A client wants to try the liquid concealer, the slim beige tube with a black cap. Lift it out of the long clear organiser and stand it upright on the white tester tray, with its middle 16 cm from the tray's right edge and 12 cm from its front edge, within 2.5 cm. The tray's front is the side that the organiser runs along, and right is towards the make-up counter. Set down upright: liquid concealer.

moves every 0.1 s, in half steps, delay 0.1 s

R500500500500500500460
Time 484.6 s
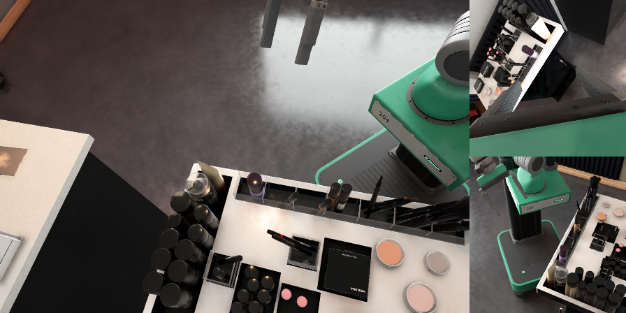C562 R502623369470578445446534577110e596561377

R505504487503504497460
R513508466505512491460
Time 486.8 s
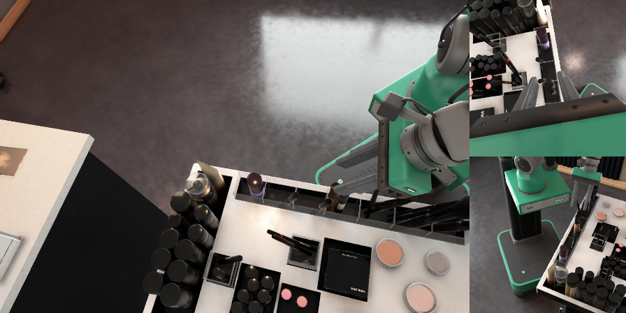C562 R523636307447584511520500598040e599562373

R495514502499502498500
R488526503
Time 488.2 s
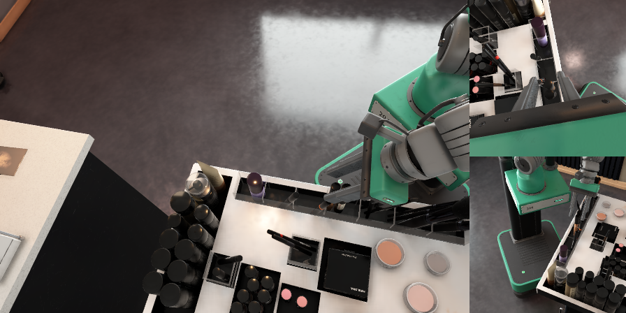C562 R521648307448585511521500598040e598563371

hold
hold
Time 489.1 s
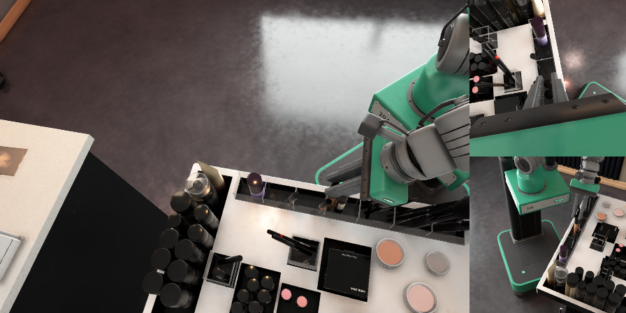C562 R521648307448585511521500598016e598563371

R500450500
R500436500
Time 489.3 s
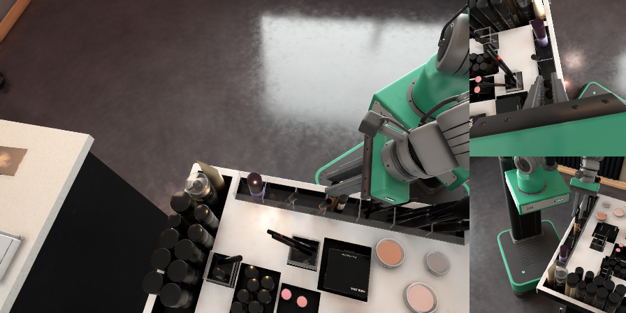C562 R521645307448585511521500598016e598563371

R500420500
R500410500
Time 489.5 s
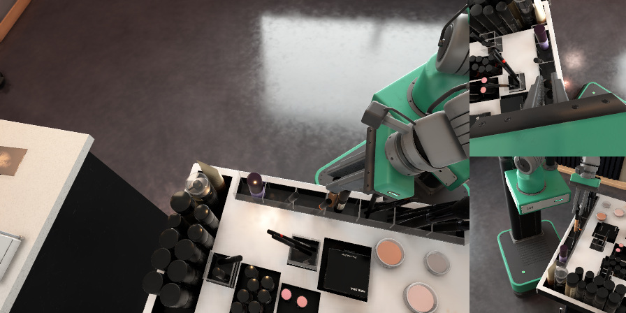C562 R521639307448585511521500598016e598562372

R500406500
R500414500
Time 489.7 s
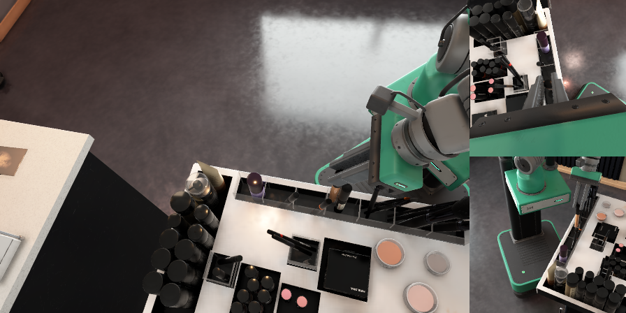C562 R521631307448585511521501598016e599562372

R499432498
R498450501
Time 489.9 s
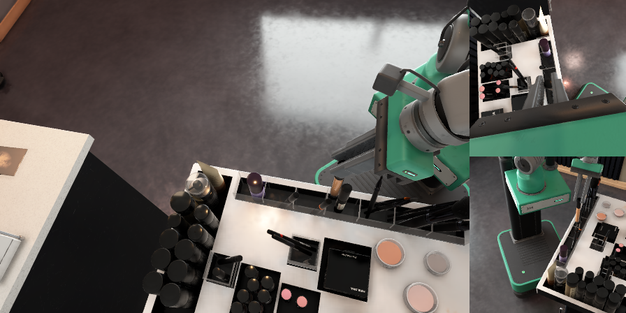C562 R521622307448585511521500598016e598561371

R498474501
hold
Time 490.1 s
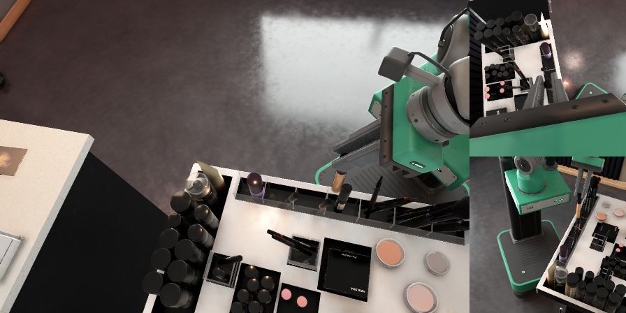C562 R521617307448585511521500598016e598561369

hold
hold
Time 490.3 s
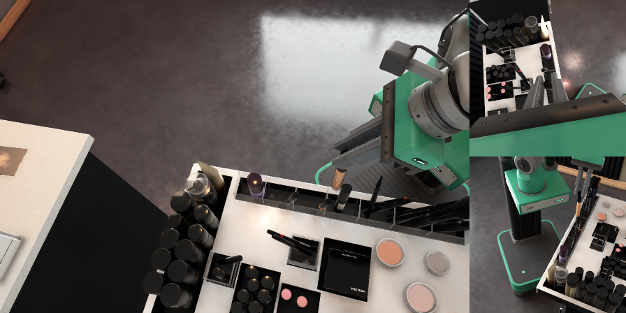C562 R521615307448585511521500598016e597561368

R483500497
R466500493500498500500
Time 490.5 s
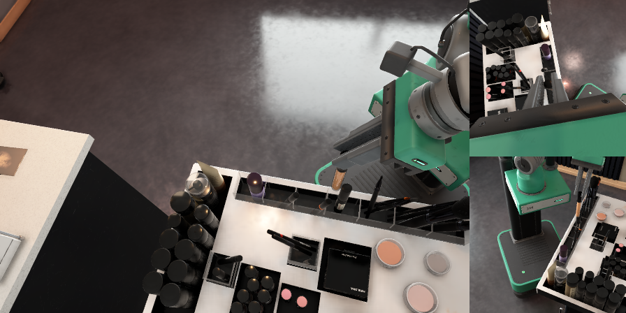C562 R521615307448585511521500598016e597561368

R441500487500492500500
R426500483500484500500
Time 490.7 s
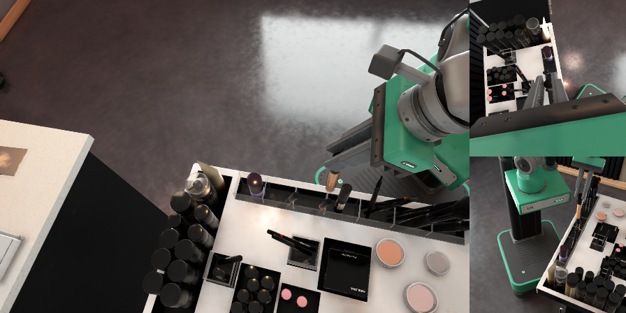C562 R516615306449585511521500598016e597561366

R409502478498476501500
R398506474498470501500
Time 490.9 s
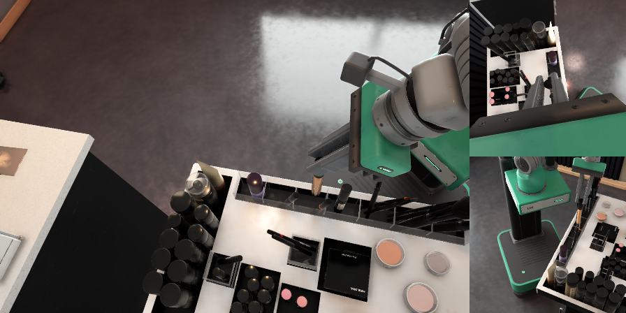C562 R509616305448585509515499599016e595561365

R395514473499466503500
R398522474499466503500
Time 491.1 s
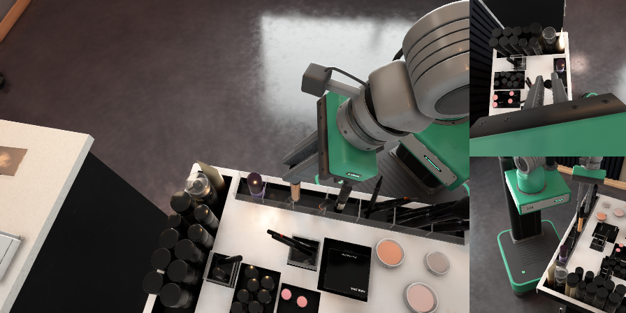C562 R499617302448585503505499600016e593562363

R406534477499472503500
R417542481496480502500
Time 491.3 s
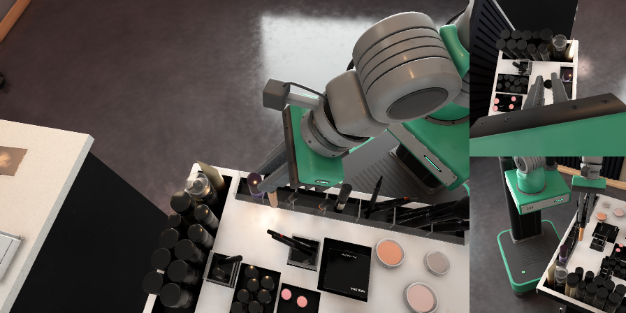C562 R489619300448585498494499600016e590562362

R431552483496488502500
R448556486498494501500
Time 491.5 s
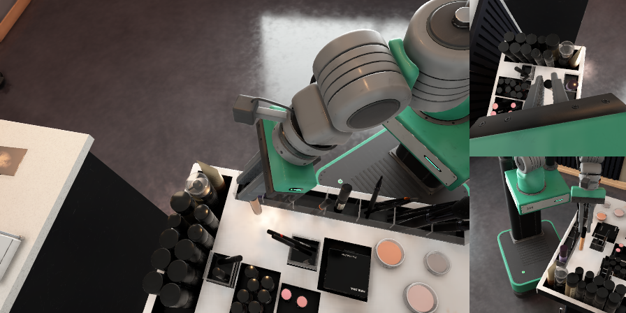C562 R481624298448585495489499599016e586563360

R467556491
R482552495
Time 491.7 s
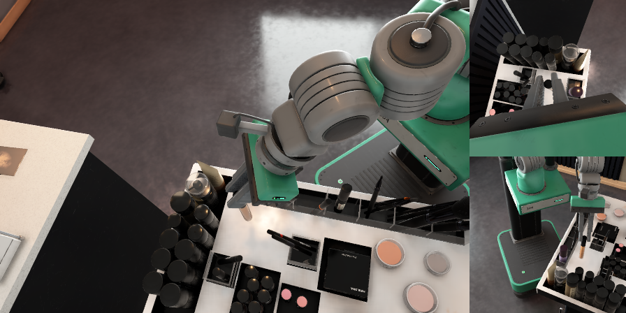C562 R476629297448585494487500599016e583564358

R493546499
R498538501
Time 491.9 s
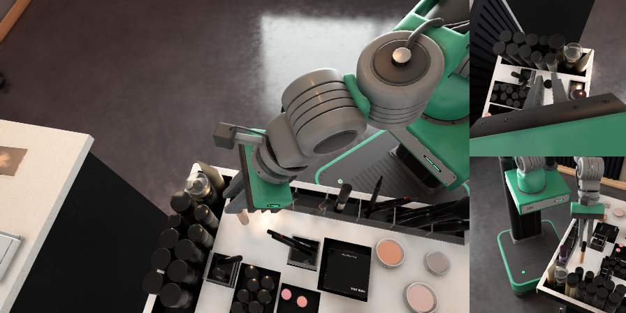C562 R475634296448585493487500599016e582565357

R500528500
R500516500
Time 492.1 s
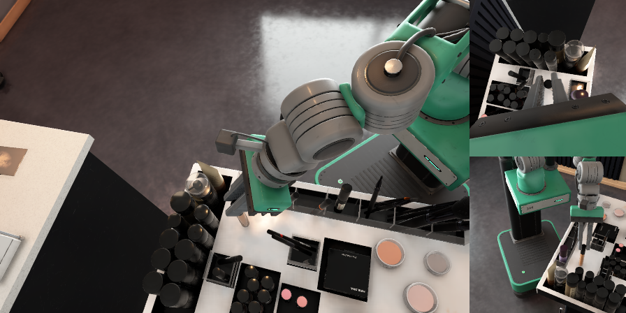C562 R475638296448585493487500599016e581566357

R500508500
R500504500
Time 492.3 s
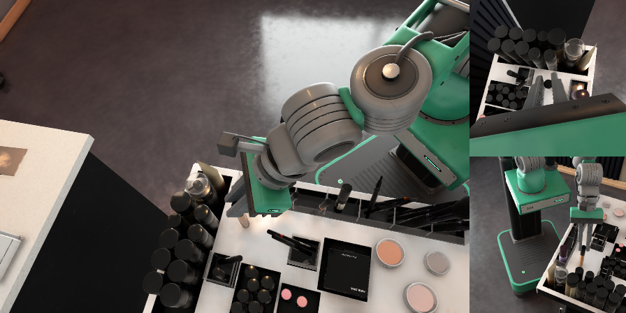C562 R475639296448585493487500599016e581566357

Re499486503
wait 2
R500502500500500500529
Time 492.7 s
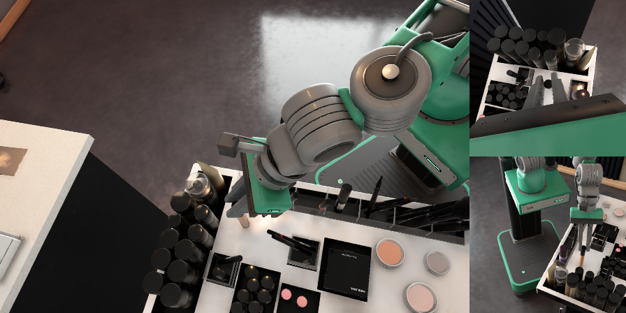C562 R475639296447585493487500599016e581566357

hold
hold
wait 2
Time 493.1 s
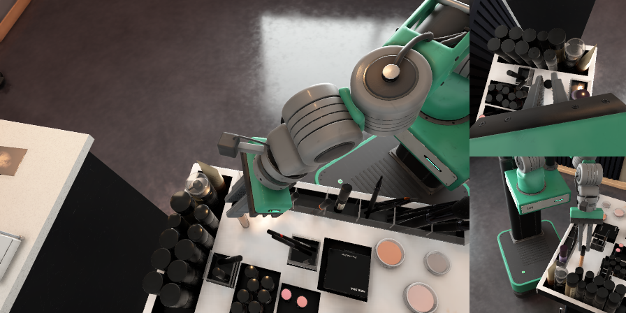C562 R475639296447585493487500599020e581566357

hold
hold
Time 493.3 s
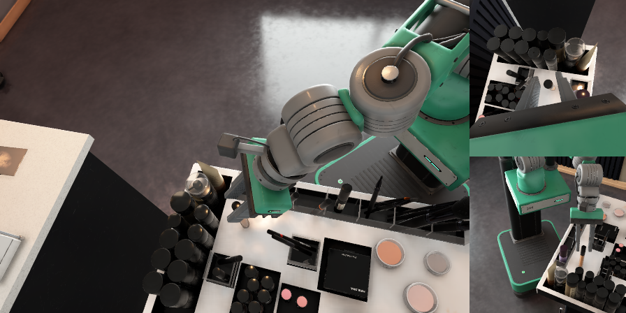C562 R475640296448585493487500599038e581566357

hold
R504490500
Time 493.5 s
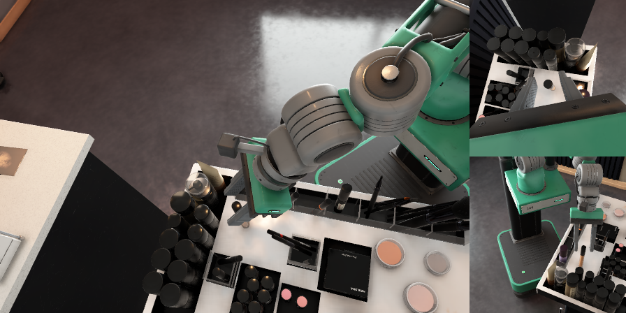C562 R475639296448585493487500599045e581566357

R512474501
R521450503
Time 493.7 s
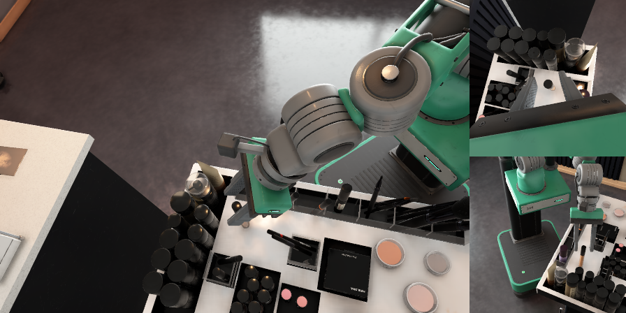C562 R475639296448585493487500599045e581566357

R531430506
R533424505
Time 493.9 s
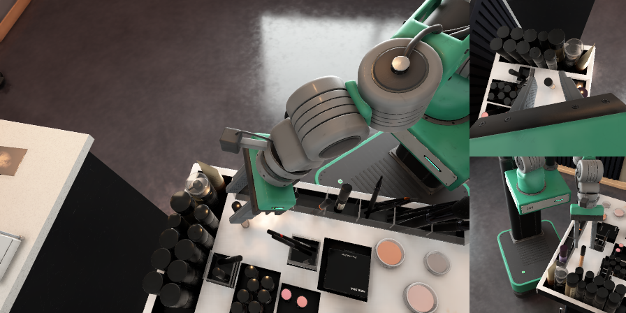C562 R477635297448585493487500599045e583565358

R530434504
R519456502
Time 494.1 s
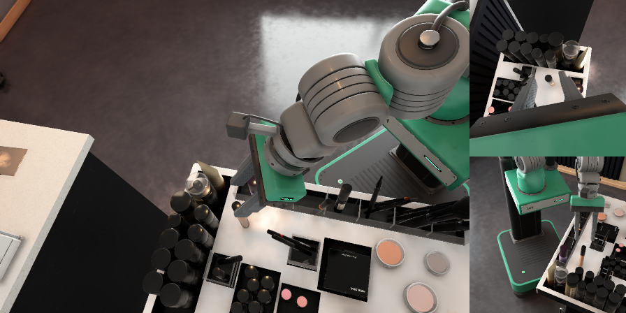C562 R480627297447585493487500599045e585564360

R509480500
Re503490501
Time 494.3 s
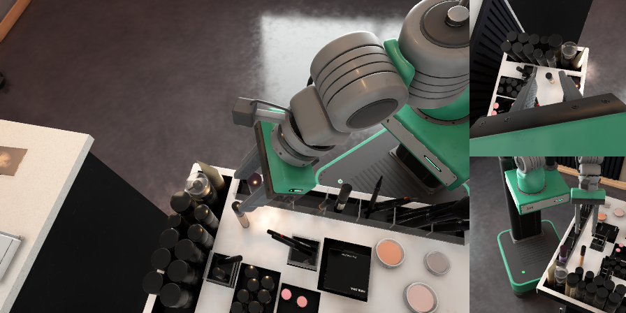C562 R482622297447585493487500599045e587563361

hold
hold
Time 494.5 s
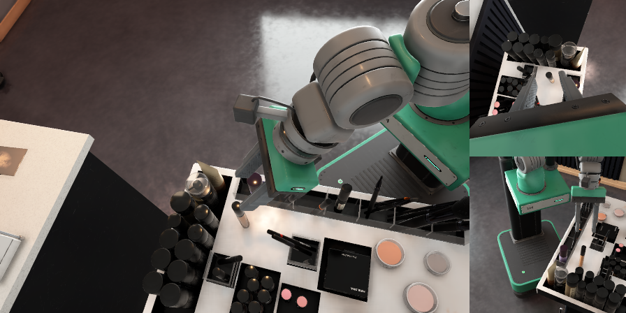C562 R483622297448585493487500599045e587563361

hold
hold
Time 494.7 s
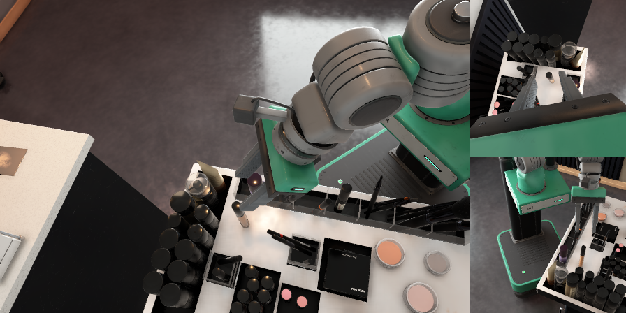C562 R483622297448585493487500599045e587563361

hold
hold
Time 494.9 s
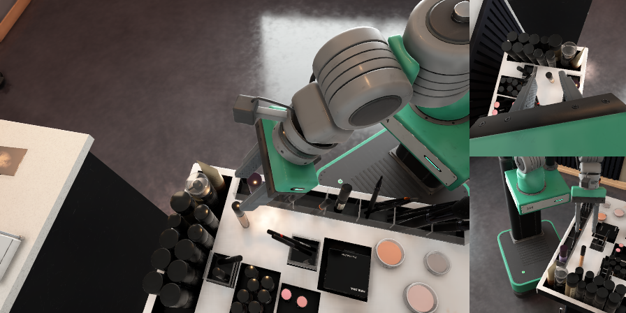C562 R483622297448585493487500599045e587563361

hold
hold
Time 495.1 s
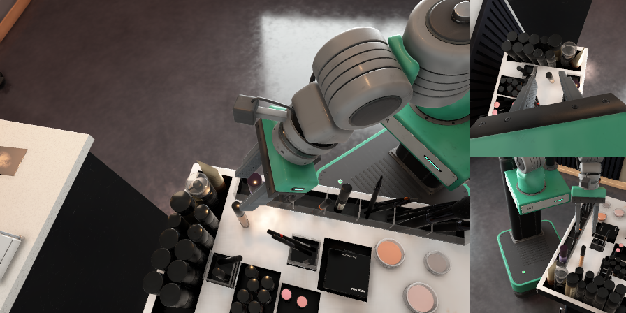C562 R483622297448585493487500599045e587563361

hold
hold
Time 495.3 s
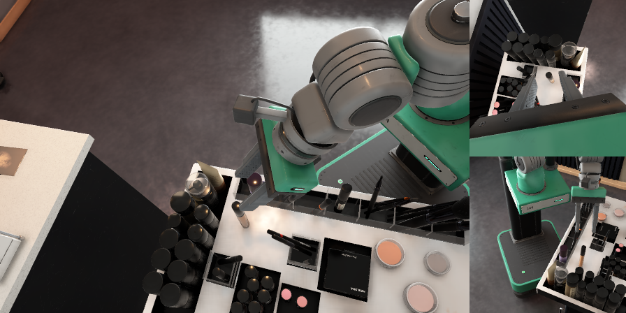C562 R483622297448585493487500599045e587563361

done
